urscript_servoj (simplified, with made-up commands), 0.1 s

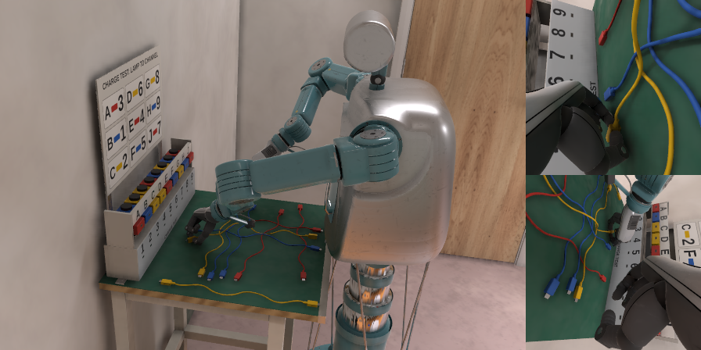R joints 94 64 -125 140 4 -53 39, 411 -213 107, 50 -29 -82, 50 87 0, 10, tips 18 29 106, 18 64 108, 6 43 74. L joints 84 13 -123 91 14 -58 61, 536 51 0, 43 38 -82, -66 75 0, 0, tips 18 -35 105, 19 -55 107, 6 -44 65. Torso joints 317. Base. Camera 147 1286 847, 13 -89 -43, -98 -17 5
right: servoj([1.6420, 1.1165, -2.1779, 2.4406, 0.0768, -0.9284, 0.6801])
right: rq_move(229)
right: set_thumb([0.018, 0.029, 0.106])
right: set_index([0.018, 0.064, 0.108])
right: set_middle([0.006, 0.043, 0.074])
left: servoj([1.4637, 0.2271, -2.1495, 1.5834, 0.2442, -1.0115, 1.0701])
left: rq_move(255)
left: set_thumb([0.018, -0.035, 0.105])
left: set_index([0.019, -0.055, 0.107])
left: set_middle([0.006, -0.044, 0.065])
set_torso([0.317])
set_base([0.000, 0.000, 0.0000])

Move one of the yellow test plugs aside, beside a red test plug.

right: rq_move(230)
right: set_index([0.017, 0.064, 0.108])
left: servoj([1.4722, 0.2312, -2.1460, 1.5961, 0.2511, -1.0179, 1.0650])
left: set_thumb([0.018, -0.037, 0.104])
left: set_index([0.020, -0.052, 0.105])
left: set_middle([0.006, -0.044, 0.063])
